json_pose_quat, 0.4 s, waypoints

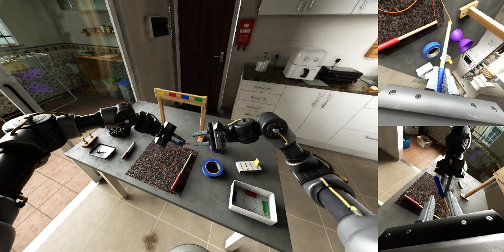R 519 -35 256, 23 85 -47, 79 11 60, 31. L 561 31 191, 0 -77 -63, 58 -51 63, 14. Base. Camera 135 -1 663, 76 -1 -65, -1 -100 0
{"right": {"position": [0.519, -0.035, 0.256], "rotation": [0.144, -0.446, -0.731, -0.496], "gripper": 0.031}, "left": {"position": [0.561, 0.031, 0.191], "rotation": [0.408, 0.860, 0.278, -0.130], "gripper": 0.014}, "base": [0.000, 0.000, 0.000]}

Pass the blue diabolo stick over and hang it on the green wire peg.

{"right": {"position": [0.519, -0.031, 0.254]}, "left": {"position": [0.561, 0.021, 0.196], "rotation": [0.420, 0.846, 0.293, -0.148], "gripper": 0.000}, "base": [0.000, 0.000, 0.001]}
